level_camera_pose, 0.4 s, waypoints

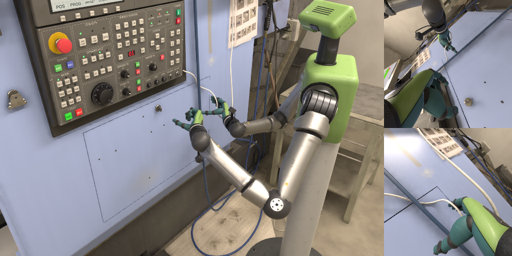R 72 709 1398, -88 2 48, 45 -27 85, 96, tips 15 -12 123, 21 105 124, 4 106 125, -12 107 122, -28 103 103. L -51 637 1146, -75 0 66, -66 0 -75, 39, tips 15 -9 124, 15 -84 125, 7 -43 74, -10 -41 66, -22 -40 59. Camera 1069, -1 51 86, 100 1 0
R518677600412502548545473585096t500500500i500500500m500500500r500500500l500500500 L487659537425500566434500425039t500500500i500500500m500500500r500500500l500500500

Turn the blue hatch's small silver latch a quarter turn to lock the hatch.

R523677599413502549547473584096i500501500l500501500 Li500499500
